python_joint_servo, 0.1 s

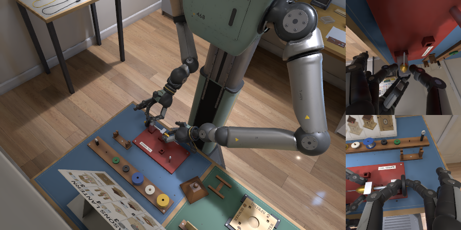R joints -35 14 -45 115 51 -24 85, 320 -107 891, 74 -4 -67, -4 -100 2, 3, tips 0 -11 144, 23 78 145, 0 10 146, -23 86 142. L joints 37 46 -98 107 -11 -13 -73, 322 7 867, 12 -71 -70, 97 -5 22, 24, tips 0 22 145, 23 -81 143, 0 -20 147, -23 -82 143. Torso joints 924. Base. Camera 849 352 1847, -51 -33 -79, -64 77 9
right.servo_j([-0.609, 0.239, -0.783, 2.001, 0.886, -0.421, 1.485])
right.gripper.move(0.003)
right.move_thumb(0.000, -0.011, 0.144)
right.move_index(0.023, 0.078, 0.145)
right.move_middle(0.000, 0.010, 0.146)
right.move_ring(-0.023, 0.086, 0.142)
left.servo_j([0.643, 0.802, -1.710, 1.865, -0.192, -0.221, -1.268])
left.gripper.move(0.024)
left.move_thumb(0.000, 0.022, 0.145)
left.move_index(0.023, -0.081, 0.143)
left.move_middle(0.000, -0.020, 0.147)
left.move_ring(-0.023, -0.082, 0.143)
torso.move(0.924)
base.move(0.000, 0.000, 0.000)

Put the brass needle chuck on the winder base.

right.gripper.move(0.000)
right.move_thumb(0.000, 0.012, 0.132)
right.move_index(0.023, 0.077, 0.146)
right.move_middle(0.000, -0.027, 0.121)
right.move_ring(-0.023, 0.088, 0.140)
left.servo_j([0.644, 0.808, -1.710, 1.866, -0.193, -0.216, -1.268])
left.gripper.move(0.025)
left.move_index(0.023, -0.095, 0.135)
left.move_ring(-0.023, -0.096, 0.135)
